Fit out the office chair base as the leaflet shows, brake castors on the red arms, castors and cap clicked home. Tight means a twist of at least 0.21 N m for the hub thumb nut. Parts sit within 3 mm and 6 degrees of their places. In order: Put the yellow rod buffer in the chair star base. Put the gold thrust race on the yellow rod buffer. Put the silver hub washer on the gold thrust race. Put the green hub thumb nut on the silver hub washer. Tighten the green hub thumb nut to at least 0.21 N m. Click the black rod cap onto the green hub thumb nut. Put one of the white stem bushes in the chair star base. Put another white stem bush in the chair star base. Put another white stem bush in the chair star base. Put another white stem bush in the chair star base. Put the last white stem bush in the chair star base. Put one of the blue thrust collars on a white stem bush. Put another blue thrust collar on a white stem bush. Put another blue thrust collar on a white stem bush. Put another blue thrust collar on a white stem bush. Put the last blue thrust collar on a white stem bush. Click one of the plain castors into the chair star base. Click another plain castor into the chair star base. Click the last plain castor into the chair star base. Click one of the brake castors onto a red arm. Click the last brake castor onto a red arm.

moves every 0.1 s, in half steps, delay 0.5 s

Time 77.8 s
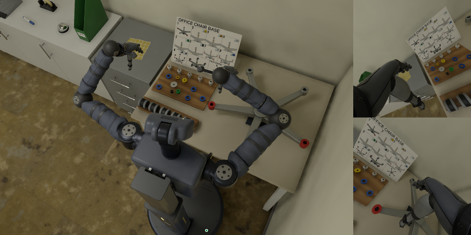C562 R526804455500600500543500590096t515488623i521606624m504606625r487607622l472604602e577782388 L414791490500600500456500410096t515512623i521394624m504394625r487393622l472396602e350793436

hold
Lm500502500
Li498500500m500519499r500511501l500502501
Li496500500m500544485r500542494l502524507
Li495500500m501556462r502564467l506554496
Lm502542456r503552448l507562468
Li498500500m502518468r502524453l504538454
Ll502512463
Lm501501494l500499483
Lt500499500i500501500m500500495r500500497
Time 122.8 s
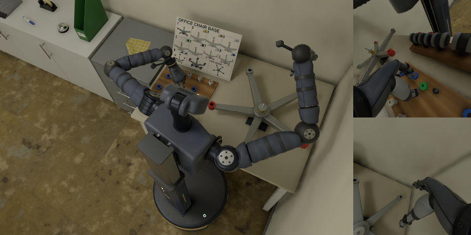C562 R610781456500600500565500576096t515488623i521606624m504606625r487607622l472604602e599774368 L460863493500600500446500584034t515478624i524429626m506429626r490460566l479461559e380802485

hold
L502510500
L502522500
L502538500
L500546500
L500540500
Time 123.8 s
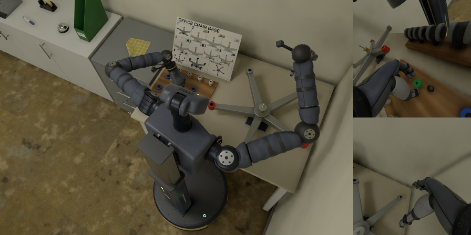C562 R610781456500600500565500576096t515488623i521606624m504606625r487607622l472604602e599774368 L460873493500600500446500584034t515478624i524429626m506429626r490460566l479461559e381805486

hold
Lt500491500i500510500m500509500
Lt500488500i500513500m500513500
Lt500488500i500510499
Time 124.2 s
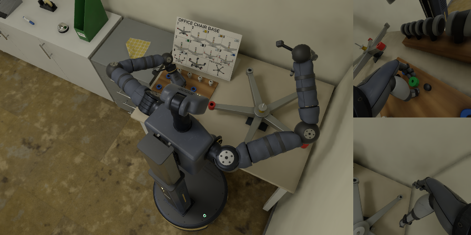C562 R610781456500600500565500576096t515488623i521606624m504606625r487607622l472604602e599774368 L460876493500600500446500584034t515478624i524429626m506429626r490460566l479461559e382806486

Lt500495498i499504498m500503498
Lt502483495i498507497m499506496r500500498l500500498
Lt503472490i498512496m499511494r500500497
L500496500t503470489i498514495m499513494l501500497
L500486498t503470489i498516495m500514494r500500497
L508472497500496500500t503471489r500500497l501499497
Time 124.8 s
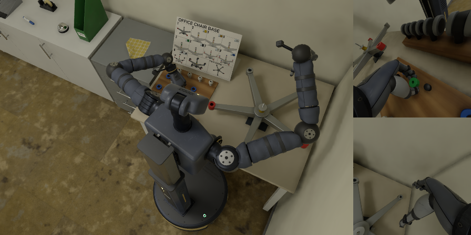C562 R610781456500600500565500576096t515488623i521606624m504606625r487607622l472604602e599774368 L460876493500600500446500584023t515474625i524436626m507436626r490460566l479461559e382806486

L519462493500488500500
L542452484500478500500r500500497l500500498
L566444472500468500500l500500498
L587442464500462500500t503474491i497515495m499513495r500499497l500500498
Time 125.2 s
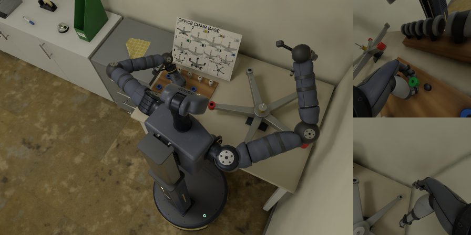C562 R610781456500600500565500576096t515488623i521606624m504606625r487607622l472604602e599774368 L460875493500600500446500584021t515472624i524436626m506436625r490460563l479461557e381806486

L600444460500458500500t503479493i497512496m499510496r500499497l500499498
L606446457500456500500
L606448455500456500500t503478493i497513496m499511496r500499498l500499499e568536539
L606452455500456498500t503475491i498514495m499512495l500499499
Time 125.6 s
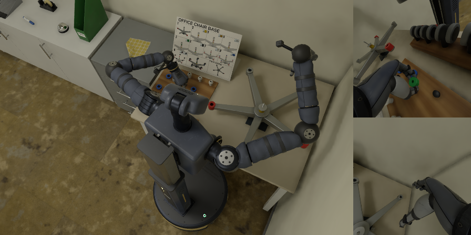C562 R610781456500600500565500576096t515488623i521606624m504606625r487607622l472604602e599774368 L469865490500600500434500575021t515472624i525436626m507436625r490460560l479460554e382805486

L608454456500454498500t503472490i498516495m500513494r499499499
L608454454500454500500t503471489i498517494m500514494r499498499
L608456454500454500500
L610458454500456498500
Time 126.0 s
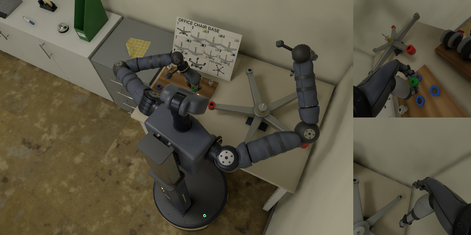C562 R610781456500600500565500576096t515488623i521606624m504606625r487607622l472604602e599774368 L493853480499600500412499548021t515472624i524436626m506436626r490459557l478459552e393813493

L610458454500456498500
L610460454500454500500
L610462454500454500500
L612464454500456498500
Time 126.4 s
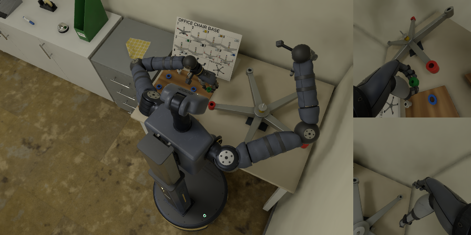C562 R610781456500600500565500576096t515488623i521606624m504606625r487607622l472604602e599774368 L513844471499600500402499522021t515472624i525437626m506436625r490457556l478458551e418820502

L612464454500456498500
L612466454500456500500e638448453
L611470452500456500500e625426447
L606478455500458500500e606414444
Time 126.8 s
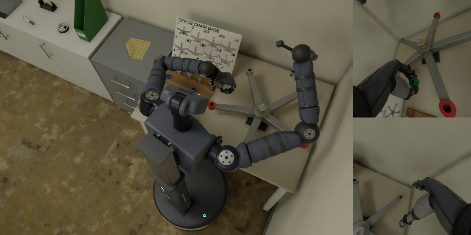C562 R610781456500600500565500576096t515488623i521606624m504606625r487607622l472604602e599774368 L536836461499600500401499489021t515472624i525437626m506436625r490457556l478458551e452819502

L593486461500462498500e589432439
L570496471500472498500e565462446
L545506482500482498500e538470465
L523508494500490498500e519474482
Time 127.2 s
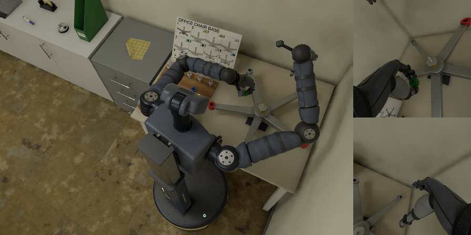C562 R610781456500600500565500576096t515488623i521606624m504606625r487607622l472604602e599774368 L560829451499600500409499458021t515472624i525437626m506436625r490457556l478458551e482809492

L508504499
L500502500500498500500
Lt504471489i496517494
hold
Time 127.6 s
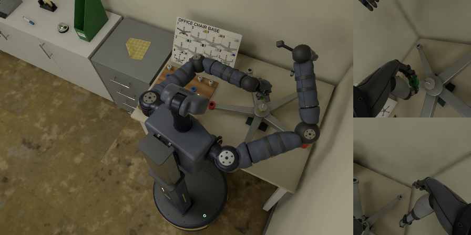C562 R610781456500600500565500576096t515488623i521606624m504606625r487607622l472604602e599774368 L576828444500600500420500440021t515472624i525437626m506436625r490457556l478458551e496798481

L499502496
L501506492e502492498
L501512486e502490498
L501516484e502490498
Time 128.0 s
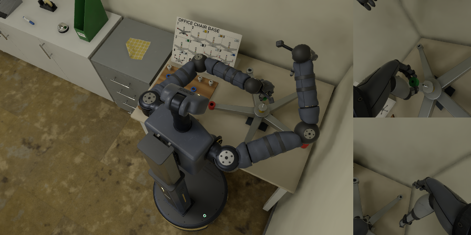C562 R610781456500600500565500576096t515488623i521606624m504606625r487607622l472604602e599774368 L577828444500600500422500438021t515472624i525437626m506436625r490457556l478458551e497796480

L499520486e502494498
L499516494e500492500
L500514500e496488503
L500510502e496484503
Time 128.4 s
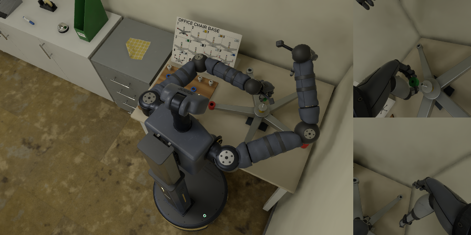C562 R610781456500600500565500576096t515488623i521606624m504606625r487607622l472604602e599774368 L577830442500600500422500438021t515472624i524436626m506436625r490457556l478458551e497795480

L500508502t504474491i497515495m500511496e496488503
Lt503479493i497513496m500509497e500496500
L498500500t503477492
Lt501478493i498513496
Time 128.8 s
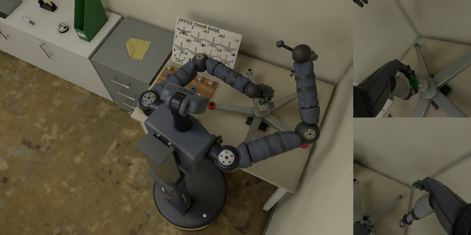C562 R610781456500600500565500576096t515488623i521606624m504606625r487607622l472604602e599774368 L577834441500600500422500438021t516472624i524436626m506437625r490457556l478458551e497793480

hold
L500504500
L500512500
L500524500
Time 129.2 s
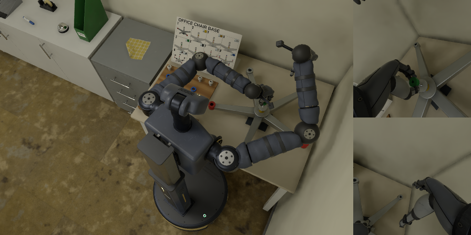C562 R610781456500600500565500576096t515488623i521606624m504606625r487607622l472604602e599774368 L577834441500600500422500438021t517472624i523436626m507436626r490457556l478458551e497792480

L500532500
L500530500
L500520500
L500512500500510500500
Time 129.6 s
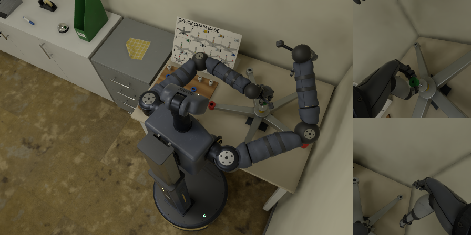C562 R610781456500600500565500576096t515488623i521606624m504606625r487607622l472604602e599774368 L577835441500600500422500438021t516472624i524436626m507436626r490457556l478458551e497792480

L500504500500526500500
L500502500500546500500t501475492i498514496m499510496
L500504500500562500500t501473490i498516494m499511495e467504532
L500504500498570500500t501470489i497517494m499512495
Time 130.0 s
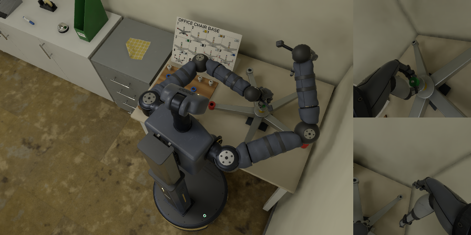C562 R610781456500600500565500576096t515488623i521606624m504606625r487607622l472604602e599774368 L577841441500600500421500438021t516472624i524436626m507437626r490457556l478458551e497796480

L498502500498572500500
L498502500500568500500m500512495
L500502500500560500500
L500502500500544500500
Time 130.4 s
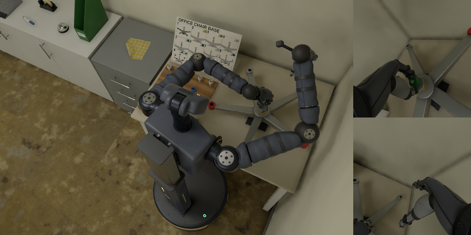C562 R610781456500600500565500576096t515488623i521606624m504606625r487607622l472604602e599774368 L577841441500600500407500463021t516472624i524436626m506437626r490457556l478458551e493796485

hold
hold
hold
Lt501484496i499509498m500506498
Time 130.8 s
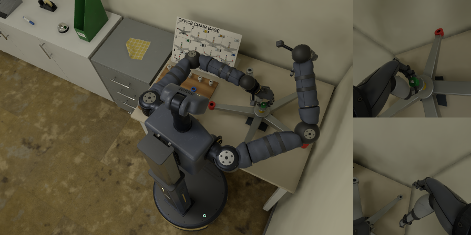C562 R610781456500600500565500576096t515488623i521606624m504606625r487607622l472604602e599774368 L578841441500600500401500510021t516472624i523436626m506437626r490457556l478458551e487799489

Lt500499500i500500501m500501500
Lt500501500i500498500m500499500
L498504500500502500500t500502500i500497500m500497500
Lt500503499i499497499m500496499e496498503
Lt500507499i500492499m500491499r500501502l500501501
L500498500t499508499i500491499m500489499r501504503l501503503
Lt499505500m500493500r500501505l501502505
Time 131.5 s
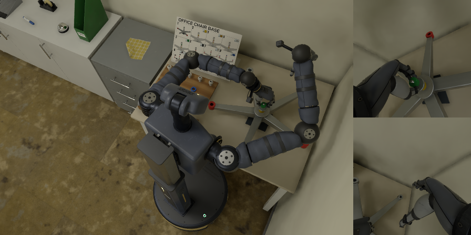C562 R610781456500600500565500576096t515488623i521606624m504606625r487607622l472604602e599774368 L578841441500600500402500519024t516474625i524435627m506436626r490457556l478458551e487800490

Li500497500r500501504
Lr500499505
Ll500499503
Lr500500503
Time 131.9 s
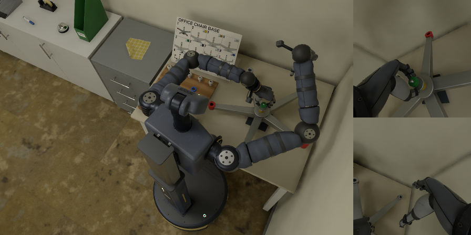C562 R610781456500600500565500576096t515488623i521606624m504606625r487607622l472604602e599774368 L577842441500600500402500520038t516480624i523427625m506427625r490458557l478460552e486800490

Lr500500502l500500502
hold
Lr500501501l500500501
L502500500r500501501l500500501
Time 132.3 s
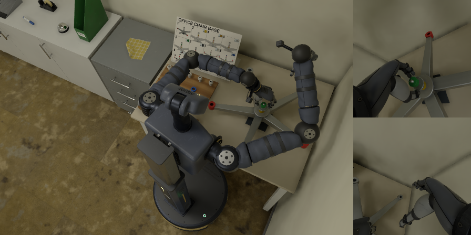C562 R610781456500600500565500576096t515488623i521606624m504606625r487607622l472604602e599774368 L577842441500600500402500520043t515482624i523424625m506424625r490459563l479461556e486799490

L508504499
L519504505
L533504516
L544502517
L546502506
L540500487t500494500
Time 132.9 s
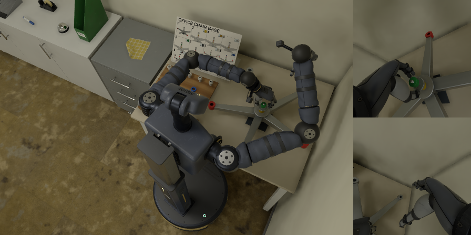C562 R610781456500600500565500576096t515488623i521606624m504606625r487607622l472604602e599774368 L579842441500600500402500520043t515482624i523424625m506424625r490460566l478460559e487800489

L529500466t502493500
L509498458t504493500
L488498453t507495500e505492495
L467500465t509500501e492490510
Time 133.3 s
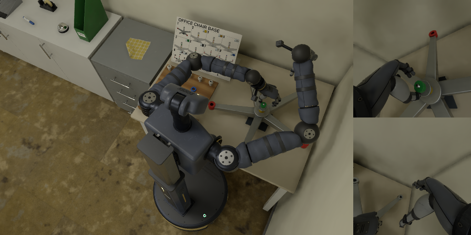C562 R610781456500600500565500576096t515488623i521606624m504606625r487607622l472604602e599774368 L586843443500600500402500520047t513487624i523424625m506424625r490460566l478460559e492800485

L455502486t508506501
L456502514t505508501
L468502534t501509501
L489500543t498507501
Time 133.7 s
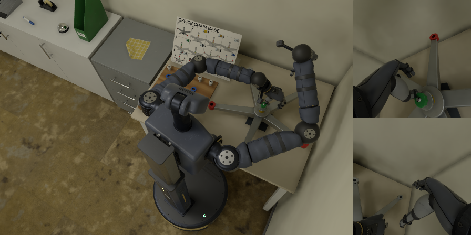C562 R610781456500600500565500576096t515488623i521606624m504606625r487607622l472604602e599774368 L589842437500600500402500521035t511474623i523424625m506424625r490460566l478460559e495800482

L514500542t494506501
L530500533t492503500
L543502513t491496499
L541502489t492491499
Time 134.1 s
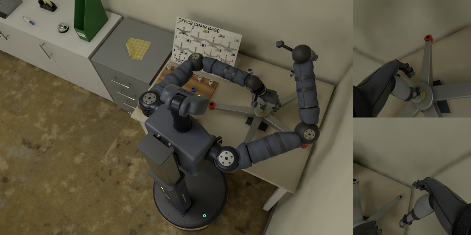C562 R610781456500600500565500576096t515488623i521606624m504606625r487607622l472604602e599775368 L581843437500600500402500520039t523478624i523424625m506424625r490460566l478460559e490799487

L530500466t496488499
L510498455t500489499
L488498453t505491500
L467500465t508497501e490494510
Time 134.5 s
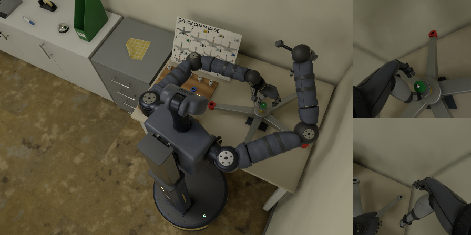C562 R610781456500600500565500576096t515488623i521606624m504606625r487607622l472604602e599775369 L586843444500600500402500520053t516492625i523424625m506424625r490460566l478460559e491800486

L455502486t509503502e478492522
L455504512t507509502
L468504534t503511502
L488502547t499512501
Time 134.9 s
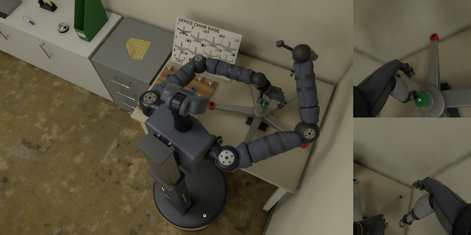C562 R610781456500600500565500576096t515488623i521606624m504606625r487607622l472604602e599775369 L588842436500600500402500521033t509472622i523424625m506424625r490460566l478460559e495800482

L510502547t494511501
L529502537t491508500
L544502517t490499500
L543500490t490493499
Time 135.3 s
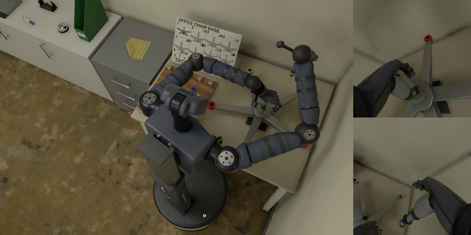C562 R610781455500600500565500576096t515488623i521606624m504606625r487607622l472604602e599774368 L581843437500600500402500521035t523474624i523424625m506424625r490460566l478460559e491799486

L530500466t493489500
L510498455t498488500
R499498496 L488498453t504489500
L469500463t509494500
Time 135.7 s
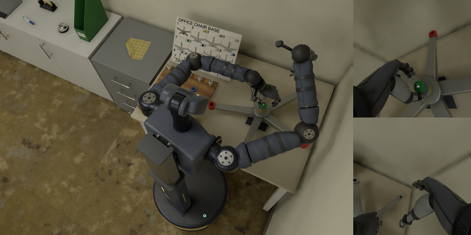C562 R610781456500600500565500576096t515488623i521606624m504606625r487607622l472604602e599774369 L587843444500600500402500520053t515493624i523424625m506424625r490460566l478460559e491800486

R498498498 L454502484t511502501e478492522
R496498501 L455504510t509509502
L466504535t505512502
L475500541t499513502
